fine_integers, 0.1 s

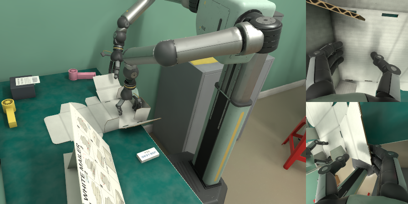R 467 -347 885, 21 50 -84, -2 -86 -52, 40, tips 0 -29 144, 23 28 146, 0 29 147, -23 28 147. L 450 -93 820, -1 0 -100, 98 20 -1, 70, tips 0 45 145, 23 -43 147, 0 -43 146, -23 -43 146. Base. Camera 771 906 1622, -34 -75 -57, -93 34 12
46730,-34719,88475,-25874,1032,-2704,3982,0,-2887,14441,2303,2796,14649,0,2864,14680,-2303,2832,14652,44997,-9346,82007,-19877,-24232,89,6966,0,4459,14488,2303,-4287,14658,0,-4276,14645,-2303,-4267,14644,0,0,0

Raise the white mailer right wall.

48211,-32443,91353,-26219,107,-3235,3926,0,-2995,14433,2303,2854,14660,0,2823,14671,-2303,2839,14664,44936,-9271,81474,-19890,-24248,22,7027,0,4485,14505,2303,-4292,14701,0,-4266,14660,-2303,-4364,14674,10,-2,0
